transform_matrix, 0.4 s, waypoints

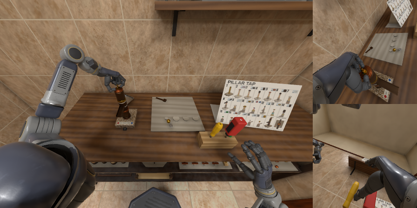R 376 -237 175, 70 71 7, -12 2 99, 96, tips 15 -12 123, 21 106 124, 4 106 125, -13 107 122, -28 104 102. L 493 373 268, -9 -20 -98, -91 41 0, 14, tips 17 -26 106, 17 -67 107, 6 -43 74, -10 -40 66, -22 -39 60. Base. Head 18 44. Camera 108 26 613, 68 22 -69, 31 -95 0
right matrix: -0.703 -0.122 0.701 0.376 0.704 0.018 0.710 -0.237 -0.099 0.992 0.074 0.175; gripper: 0.096; thumb: 0.015 -0.012 0.123; index: 0.021 0.106 0.124; middle: 0.004 0.106 0.125; ring: -0.013 0.107 0.122; little: -0.028 0.104 0.102
left matrix: -0.397 -0.914 -0.089 0.493 -0.892 0.406 -0.196 0.373 0.215 0.001 -0.977 0.268; gripper: 0.014; thumb: 0.017 -0.026 0.106; index: 0.017 -0.067 0.107; middle: 0.006 -0.043 0.074; ring: -0.010 -0.040 0.066; little: -0.022 -0.039 0.060
base: 0.000 0.000 0.000
head: 0.315 0.767

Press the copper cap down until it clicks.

right matrix: -0.703 -0.121 0.701 0.378 0.704 0.018 0.710 -0.236 -0.098 0.993 0.073 0.175
left matrix: -0.396 -0.914 -0.090 0.502 -0.892 0.406 -0.197 0.373 0.216 0.002 -0.976 0.279; gripper: 0.020; thumb: 0.017 -0.023 0.109; index: 0.016 -0.072 0.110; middle: 0.006 -0.044 0.074; ring: -0.010 -0.040 0.065; little: -0.021 -0.039 0.060
